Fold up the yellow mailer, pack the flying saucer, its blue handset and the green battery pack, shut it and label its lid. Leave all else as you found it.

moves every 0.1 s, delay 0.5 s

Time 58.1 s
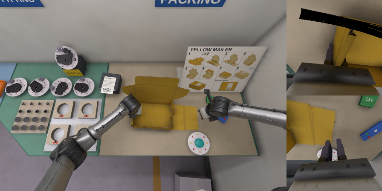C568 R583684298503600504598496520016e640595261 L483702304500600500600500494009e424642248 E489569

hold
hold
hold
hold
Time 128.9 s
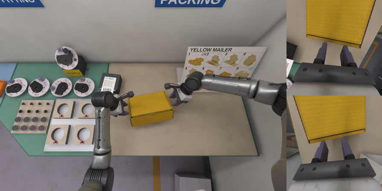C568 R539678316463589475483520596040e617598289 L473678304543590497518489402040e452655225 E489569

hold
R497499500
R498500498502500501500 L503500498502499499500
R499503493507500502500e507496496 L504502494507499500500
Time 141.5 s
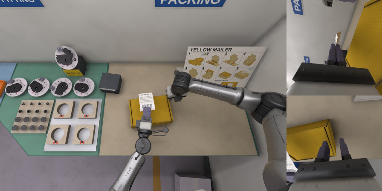C568 R539676320501600500599500512030e611613285 L508666300509501600501600499000e457657187 E489569

hold
hold
R480501496 L500505501500502500500
R460502493 L500510502500503500500
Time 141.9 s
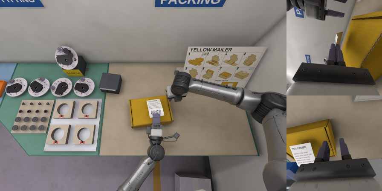C568 R539676320500600500599500512030e611613285 L514671296506500600501600500000e458657189 E489569

R449502492500499500500 L498514502500503501500
R453504493e464511513 L499516501
R464511494 L502517500
R474519496 L501515500
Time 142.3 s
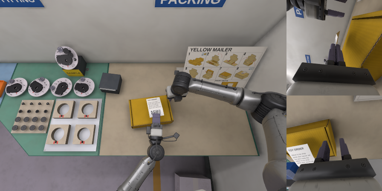C568 R539676320500600500599500512030e611613285 L514671296506500600500600500000e458657189 E489569

R483521497 L500512500
R489518498 L500509500
R496515500 L501505500
R500512500
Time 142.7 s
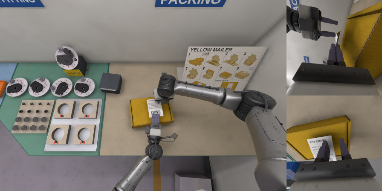C568 R520677317501600500599499512030e597618290 L514677297510500600500600500000e455658192 E489569

R501507499
hold
R501505499500500500500
hold
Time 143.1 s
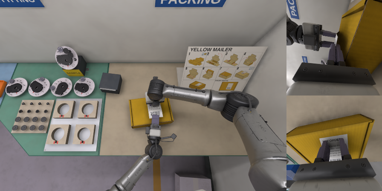C568 R512685315501600500599499512030e588623290 L514682297510500600500600500000e454658195 E489569

L500500499500500499514
hold
hold
hold
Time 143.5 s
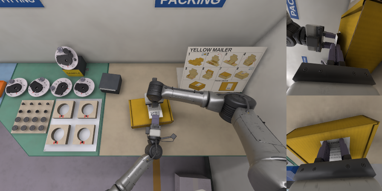C568 R511687316500600500599500513030e587624290 L514683297510500600500600500000e454658195 E489569

hold
hold
hold
R501505499 L499500496
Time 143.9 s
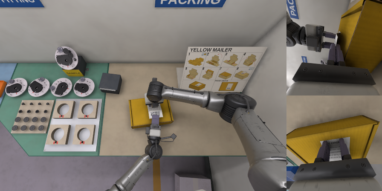C568 R511687316500600501599500513030e587624290 L514683297510500600500600500000e454658195 E489569

L499498490
L498498480
L497499471
L496503471
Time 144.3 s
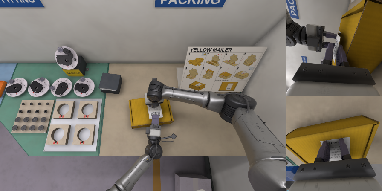C568 R511687316500600501599500513030e587624290 L514682297510500600501600500013e454658195 E489569

L497507477
L499514488
R501505498 L500518499
R501505494 L500513504
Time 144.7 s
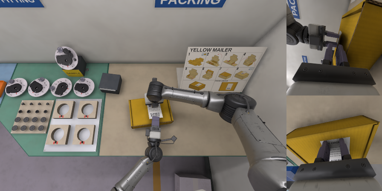C568 R511687316500600501599500513030e587624290 L514681292510500600501600500014e453658191 E489569

R502505489 L500507503
R503505479
R505505471
R505506467
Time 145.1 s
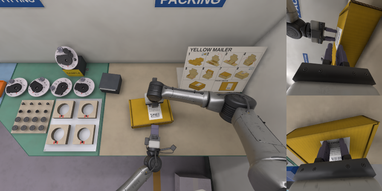C568 R511687316500600501599500513030e587624290 L513685283510500600501600500014e450658186 E489569

R505505467
R505505467
R504505472e506503493
R502505482
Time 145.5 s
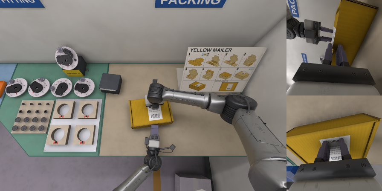C568 R512687312500600502599500512030e589625288 L513689284510500600501600500014e450658189 E489569

hold
hold
hold
R502488496498500499530 L499500490500500500540
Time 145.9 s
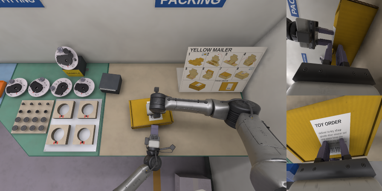C568 R513687300500600502599500512030e592627284 L513689284510500600501600500014e450658189 E489569

R505473497 L496498481500500500540
R520470508 L482491478500500501540
R539478518 L467482483501500500540e471495471
R553484523 L458477486
